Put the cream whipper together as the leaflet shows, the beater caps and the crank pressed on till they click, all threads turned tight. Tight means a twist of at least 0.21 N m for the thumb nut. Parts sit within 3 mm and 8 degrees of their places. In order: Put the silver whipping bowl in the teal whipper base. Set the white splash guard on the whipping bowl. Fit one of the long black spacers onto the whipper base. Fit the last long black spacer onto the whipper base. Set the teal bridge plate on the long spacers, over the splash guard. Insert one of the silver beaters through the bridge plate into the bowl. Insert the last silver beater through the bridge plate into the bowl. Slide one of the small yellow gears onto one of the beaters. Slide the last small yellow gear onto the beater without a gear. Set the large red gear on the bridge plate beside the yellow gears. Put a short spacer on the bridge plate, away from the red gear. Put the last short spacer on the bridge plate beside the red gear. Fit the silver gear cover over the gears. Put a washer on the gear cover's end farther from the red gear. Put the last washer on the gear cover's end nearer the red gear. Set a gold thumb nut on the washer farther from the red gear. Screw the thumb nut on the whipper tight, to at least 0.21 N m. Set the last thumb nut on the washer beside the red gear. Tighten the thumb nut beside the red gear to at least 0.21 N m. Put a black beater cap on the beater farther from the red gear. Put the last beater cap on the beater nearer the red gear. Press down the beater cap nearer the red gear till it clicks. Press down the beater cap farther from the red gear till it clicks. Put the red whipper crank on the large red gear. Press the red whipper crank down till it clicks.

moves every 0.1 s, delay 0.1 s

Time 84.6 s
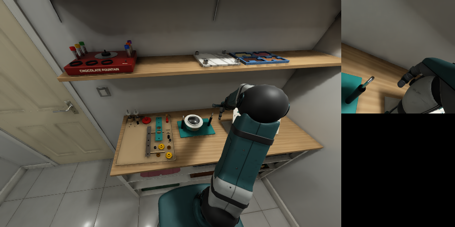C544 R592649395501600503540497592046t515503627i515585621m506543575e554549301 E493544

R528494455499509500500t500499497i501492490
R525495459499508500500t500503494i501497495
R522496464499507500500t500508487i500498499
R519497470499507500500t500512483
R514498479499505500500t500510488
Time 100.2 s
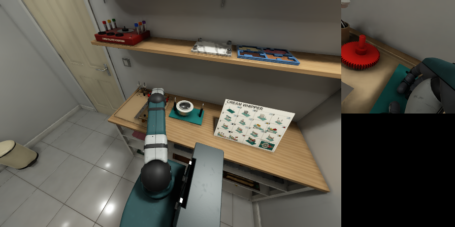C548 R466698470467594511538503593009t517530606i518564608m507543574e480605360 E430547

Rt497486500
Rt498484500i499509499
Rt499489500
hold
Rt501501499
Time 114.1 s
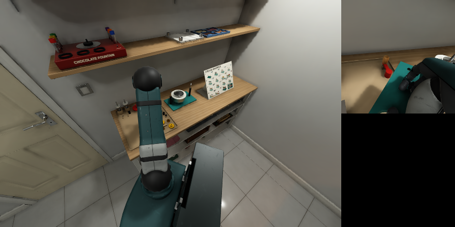C548 R460671424466594509533503594022t516521608i517571607m507545562e477557332 E430547

R500499499 B500500465
B500500473
R499498499 B500500483
hold
R499499499
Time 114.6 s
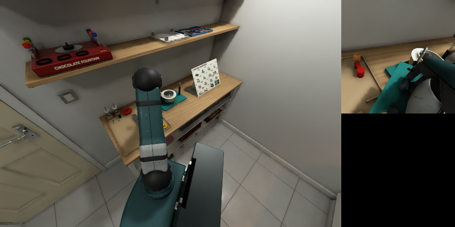C548 R459671424466594509533503595022t516521608i517571607m507545562e478557332 E430547

hold
hold
R500499500
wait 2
R502489500
R507480501500501500500
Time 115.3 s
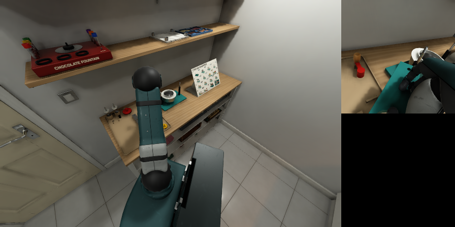C548 R459671424466594509533503595022t516521608i517571607m507545562e478557332 E430547

R518480502500503499500
R530488504500504499500
R536499505501506499500
R538507505501506499500
R539511505500506499500
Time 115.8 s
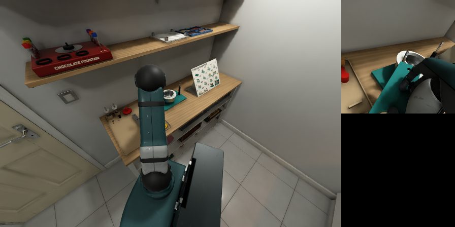C548 R470665426468594512538501592022t516521608i517571607m507545562e482554329 E430547

R540511506500506499500
R540511505501506499500
R540511504501506499500
R540511504500506499500
R540511505500506499500
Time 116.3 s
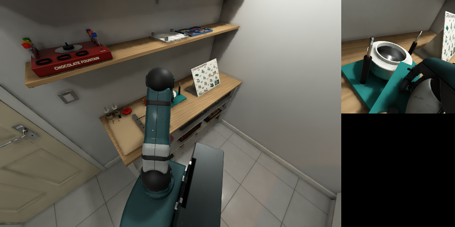C548 R491671429471594517548499588022t516521608i517571607m507545562e490558334 E430547

R540512505501506499500
R540511505501506499500
R540511505500506499500
R540512505500505499500
R538515504501505498500t502520491i503483494
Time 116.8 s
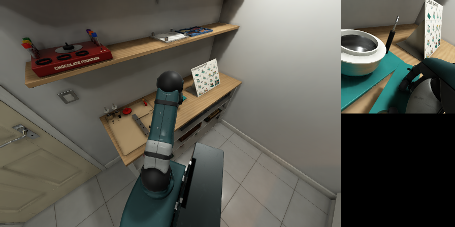C548 R512678432475595520558498582022t516521608i517571607m507545562e498564339 E430547

R534519503501504498500
R527524503500503499500
R520528502500502499500
R512526501
R506521499
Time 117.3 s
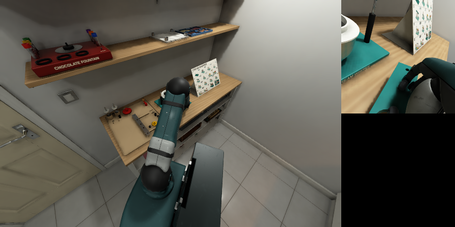C548 R527690435479595523563496578022t516522607i517572609m507545562e506574344 E430547

R502511499
R501503499500500500500
hold
hold
hold
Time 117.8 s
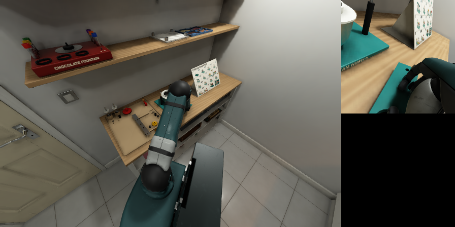C548 R529696434479595523563495577022t516522607i517572609m507545562e508578347 E430547

hold
R500503498502504503500
R501507496505508506500
R502509495506510507500
R502509495505510508500
R502509495504509507500
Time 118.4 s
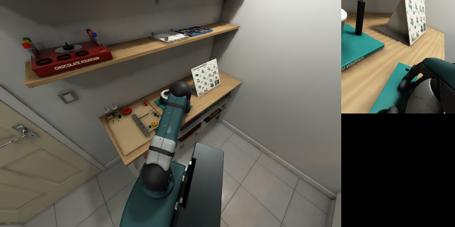C548 R530698434475592531570495571022t516522607i517572609m507545562e509580347 E430547

R502507497504507505500
R501503498503504503500t502518492i503482491
hold
hold
hold
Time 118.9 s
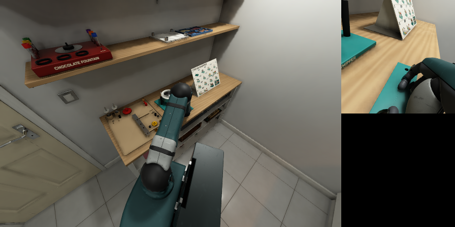C548 R530701433472588539578497563022t517522607i518572609m507545562e510582348 E430547

R499500500t501514495i501486494
Rt500505498i500495498
Rt500499500i500501500
Rt500496500i500503500
Rt498495501i500506500
Rt499496500i499505499m500499503
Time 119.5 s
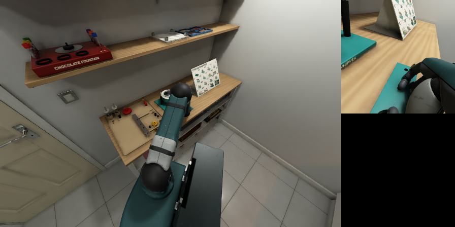C548 R530701433471588539578497563025t516520607i518574609m507545562e510582348 E430547

Rt500498500m500498507
Ri498500499m500499508
R500499500m500499507
R500494500m500500505
R500487500
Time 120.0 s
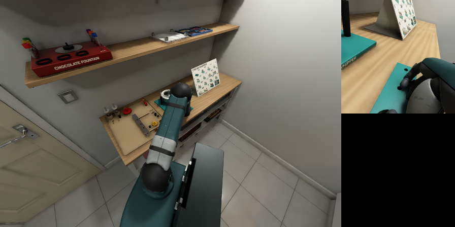C548 R530701433471588538578498563028t516517607i516577608m507543571e510582348 E430547

R500483499m500500502
R500482500
R500489500
hold
hold
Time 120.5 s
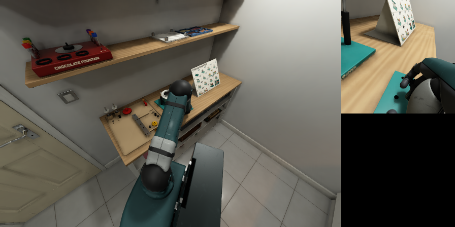C548 R530694433472588538578498563028t516517607i516577608m507543574e509577346 E430547

hold
Rt501498503i500503505m499500504
Rt502491512i500512514m499503521
Rt501481516i502522516m498525543
Rt497475512i504523509m498549544
Rt499481505i505514502m499558528
Rt499489500i503506500m500535509
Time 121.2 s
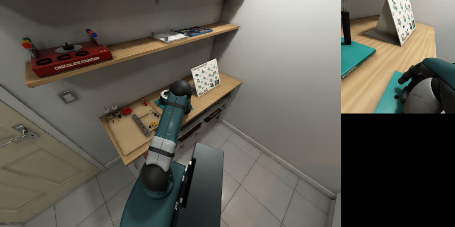C548 R530694433472588538578498563068t517499623i518600624m504564616e509577346 E430547

Rt500495499i502502500m500519501
Rm500508500
Rt499499500
hold
hold
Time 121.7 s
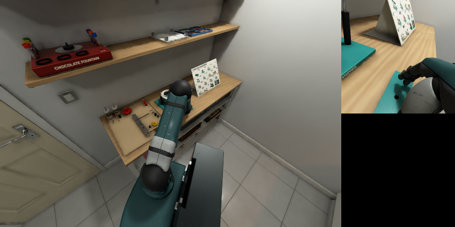C548 R530694433472588538578498563096t515487623i521606624m504606626e509577346 E430547

R498485498t500506502i500492502m500494500
R496470494t500513502i500484502m500488500
R489463486500499500500t500513501i500485501m500489500
R483464478500498500500t500511500i500490500m500489500
R478466473500497500500i500498499m500490500
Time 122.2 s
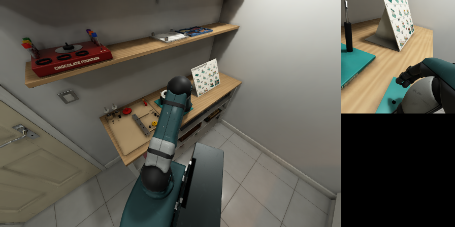C548 R528684430471588539577497563082t515497625i521592626m504596625e506568340 E430547

R474470470499497500500i500497500m500495500
R473473469499497500500t500502498i500497500m500496500
R474475470499497500500t500498500i500496500m500498500
R476477473500497500500t500510500i500490499m500493499
R479480477500497500500t500504500i500498500m500499500
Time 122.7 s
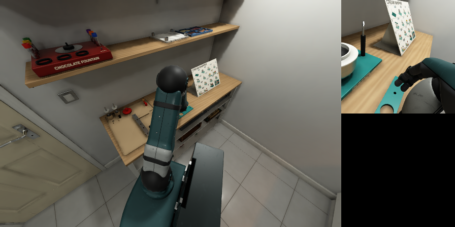C548 R516668414470588537574497567067t515505625i521586626m504587626e499552325 E430547

R482483481t501516499i500493500m500496499
R485486484499498501500t500498499i500505500m500502500
R491492491t500496500m500502500
hold
hold
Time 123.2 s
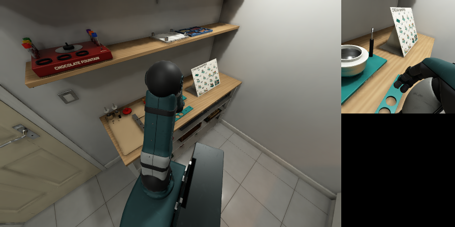C548 R508659404468588536572497570058t515511624i521583625m504585625e494544313 E430547

hold
hold
B500500505
B500500513
B500500523
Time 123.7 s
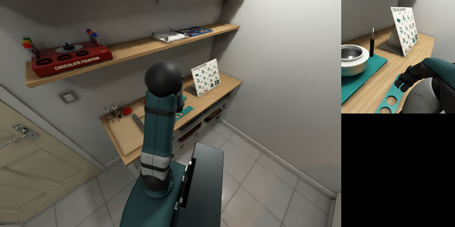C548 R508659404468588536572498570063t515508625i521585625m504586625e494544313 E430547

R499500499 B500500533
B500500542
B500500551
B500500558
R499500500 B500500564
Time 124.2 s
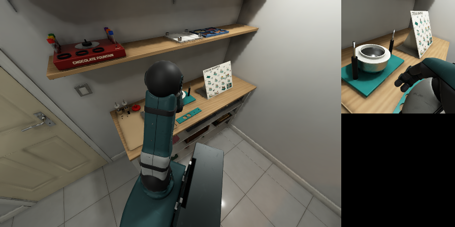C548 R507660404468588536572498570063t515508625i521585625m504586625e494544313 E430547

B500500570
B500500575
B500500579
B500500580
B500500582
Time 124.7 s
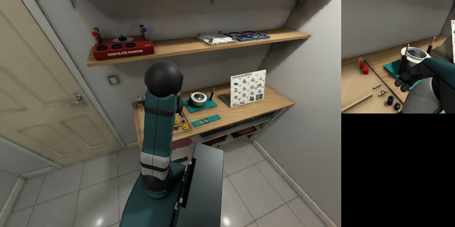C548 R507660404468588536571498570063t515508625i521585625m504586625e494544313 E430547

B500500582
B500500581
B500500580
B500500576
B500500571
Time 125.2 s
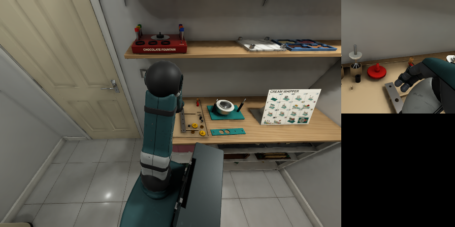C548 R507660404468588536571498570063t515508625i521585625m504586625e494544313 E430547

B500500565
B500500559
B500500552
B500500543
R500500501 B500500535
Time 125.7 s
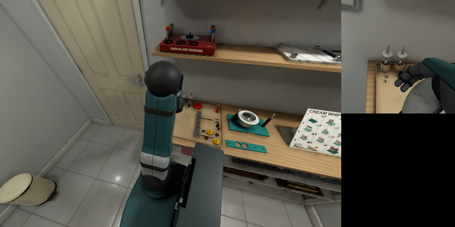C548 R507660404468588536571498570063t515508625i521585625m504586625e494544313 E430547

B500500526
R501500500 B500500516
hold
B496500501
B489500499
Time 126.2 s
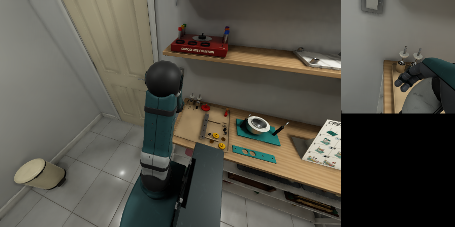C548 R508660404468588536572498570063t515508625i521585625m504586625e494544313 E430547

B481500499
B474500499
B467500500
B460500500
B453500500
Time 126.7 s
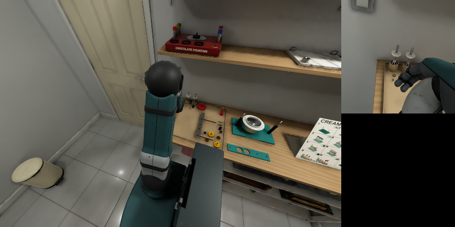C548 R508660404468588536572498570063t515508625i521585625m504586625e494544313 E430547

B447500500
B441500500
B437500500
B434500499
B432500499
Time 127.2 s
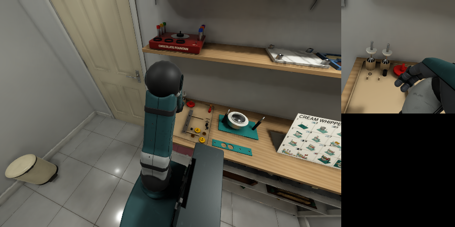C548 R508660404468588536572498570063t515508625i521585625m504586625e494544313 E430547

B429500499
B427500500
B427500500
B427500500
B430500500
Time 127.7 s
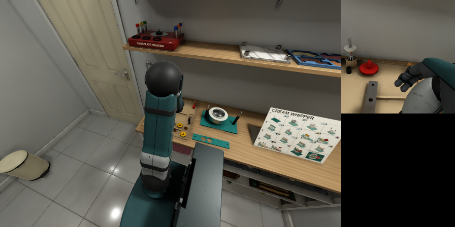C548 R508660404468588536572498570063t515508625i521585625m504586625e494544313 E430547

B432500500
B434500499
B437500499
B442500500
B449500500
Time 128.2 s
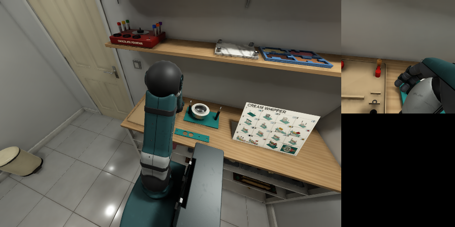C548 R508660404468588536572498570063t515508625i521585625m504586625e493544313 E430547

B455500500
B461500500
B467500500
B475500500
B483500500
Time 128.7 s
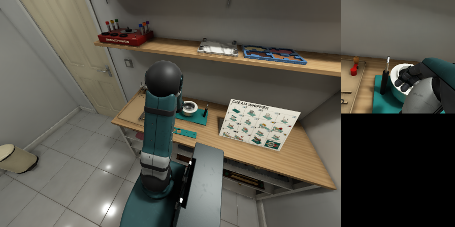C548 R507660404468588536572498570063t515508625i521585625m504586625e493544313 E430547

B490500500
hold
hold
hold
R501507489498497496500
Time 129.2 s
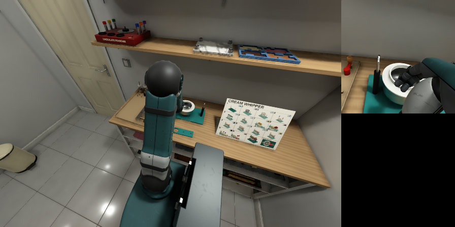C548 R508660404468588536572498570063t515508625i521585625m504586625e494544313 E430547

R504513478495493492500
R504516474494491490500
R503517474493490489500
R503518474493489489500
R504519475492489489500
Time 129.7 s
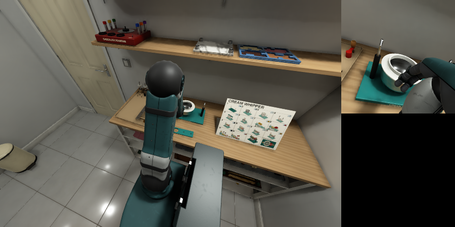C548 R509666394477594525562495578063t515508625i521585625m504586625e495544313 E430547

R503521477492489490500
R502524480493488490500
R501527484493488490500
R501528489493488491500
R500527494494489493500
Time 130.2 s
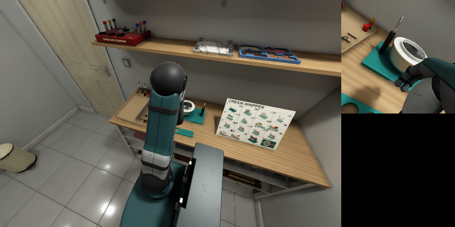C548 R511679382492599509542496591063t515508625i521585625m504586625e497547317 E430547

R499523497496491495500
R499514499498495497500
hold
hold
hold
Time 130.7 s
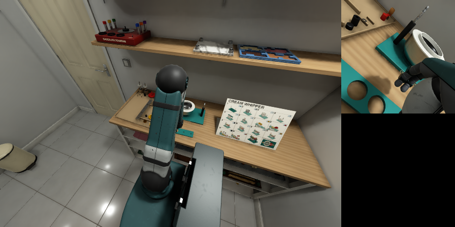C548 R511688380499600502530499595063t515508625i521585625m504586625e499552325 E430547

hold
R500508500
R500516501500499500500
R500519501
R500517501
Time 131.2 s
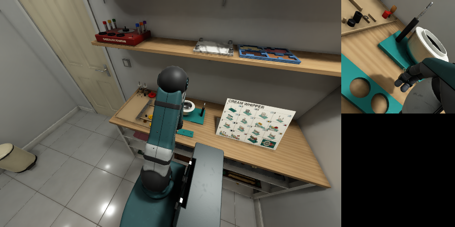C548 R511692380500600501529499596063t515508625i521585625m504586625e500554328 E430547

R500514500
R500510500500499500500
R500506500
hold
R500500500500500500500
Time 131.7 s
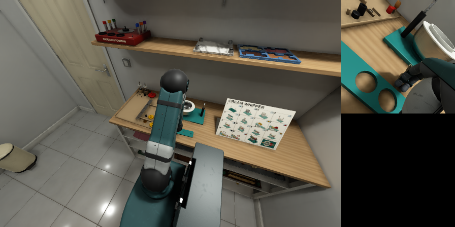C548 R511698380500600501529499596063t515508625i521585625m504586625e501560333 E430547

hold
Rt500506500i500493500m500494500
Rt500512500i500487500m500488500
Ri500488500m500488500
Rt500498499i500495500m500488500
Rt500506499m500499499
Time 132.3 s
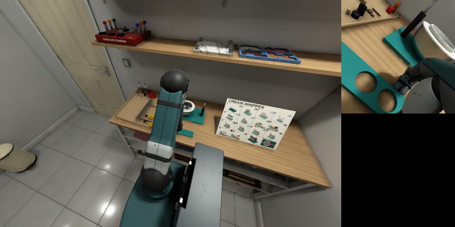C548 R511698380500600501529499596051t515512625i521578626m504578626e501560334 E430547

Rt500508499m500501499
Ri500499500
R500500500t500510500i500497500m500499500
hold
hold
Ri500495499m500497499
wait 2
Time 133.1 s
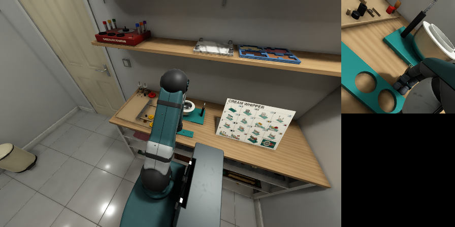C548 R511698380500600501529499596050t515513625i521577625m504577625e501559333 E430547

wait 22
Rt500504500i500498500m500499500
Rt500499500i500499500m500499500
Rt500498500i500502500m500502500
Rt500496500i500504500m500505500
Rt500495500i500509500m500508500
Rt500495500
Rt500499500
Ri500501500
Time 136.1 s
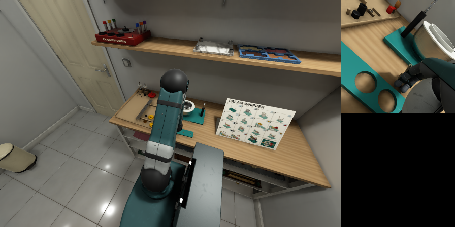C548 R511698380500600501529499596064t515506625i522585625m504585625e501559334 E430547

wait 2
R500489500
R500478500
R500476499500501500500
R500480499500501501500
R500488500
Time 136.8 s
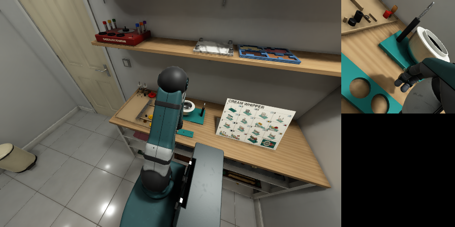C548 R511691380500600501529499596063t515507625i522586625m504585625e500554328 E430547

hold
hold
hold
R500509500
R500517500
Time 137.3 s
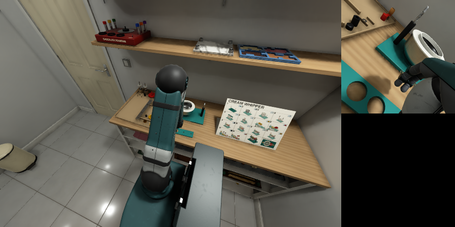C548 R511688380499600501530499595063t515507625i522586625m504585625e499552325 E430547

R500519500
R500517500
R500513499500499499500
R500510499
R500506500
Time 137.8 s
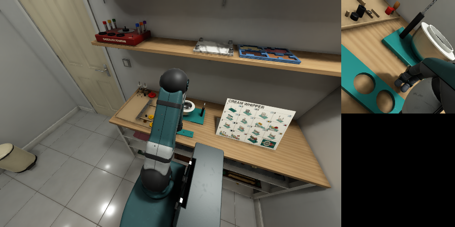C548 R511697380500600501529499596063t515507625i522586625m504585625e501558332 E430547

hold
hold
hold
Rt500511500i500488500m500488501
hold
Rt500510500i500488500m500488500
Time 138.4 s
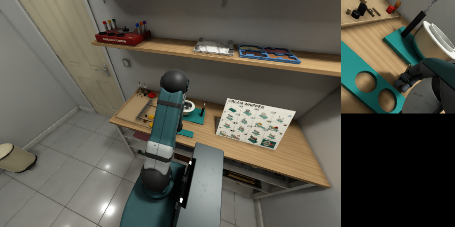C548 R511698380500600501529499596059t515509625i522583626m504583625e502560334 E430547

Rt500503499i499498499m500499499
Rt501515498i499492499m500496498
Rt502527495i499485497m500493497
Rt502529495i499483497m501491498
Rt502524495i500484497m501490498
Rt501516497
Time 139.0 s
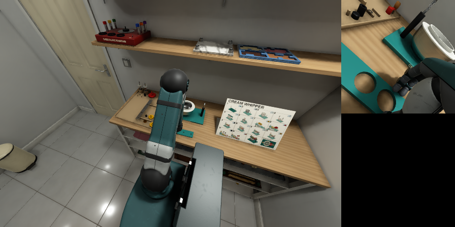C548 R511697380500600501529499596039t515520624i521572625m504575625e501559334 E430547

Rt501517497m500492499
Rt501519496i499488498
Rt501520495i499488497m500492498
Rt501522495i499487497
R500503499500500500500
Rt502524494i500486496m500491498
hold
Rt502526494i500485496
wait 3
R499502500
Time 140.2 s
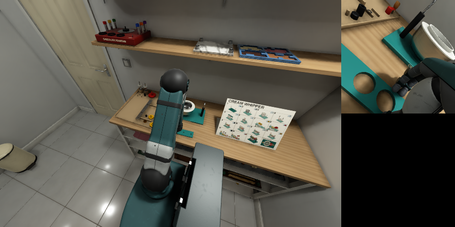C548 R512697380500600501529499596039t516519624i521571625m504574625e502559333 E430547

R499500500
R499497500
R499494500
R500492500
R500491500
R500489500
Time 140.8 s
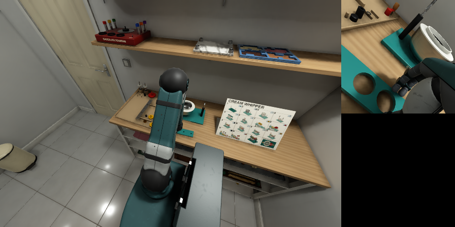C548 R511695380500600501529499596039t515519625i521571625m504574625e501557331 E430547

R499488500
R499481500
R499473501
R496466503500499500500
R493464504500498500500
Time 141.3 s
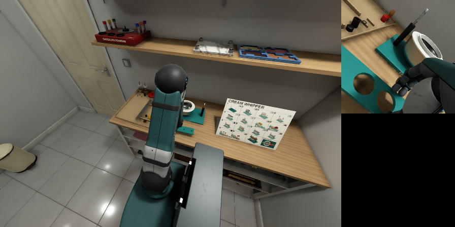C548 R511685380500600502529499596039t514519625i521571625m504574625e498551324 E430547

R491467506500497500500
R489472508500497500500
R487478509500496500500
R487484509500496500500
R492491506
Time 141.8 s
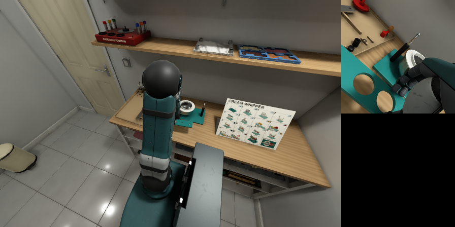C548 R505670384500600502523498597039t514519625i521571625m504574625e493543310 E430547

hold
hold
R499499500
B499500501
B499500510
B500500526
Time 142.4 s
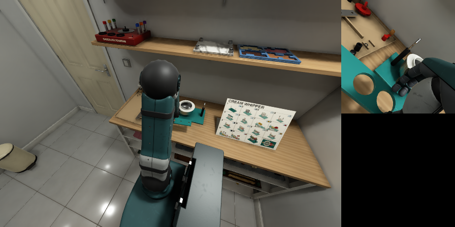C548 R504669385500600502522498598039t514519625i521571625m504574625e492542309 E430547

B501500544
R498500500 B500500556
B500500562
B500500563
B500500556
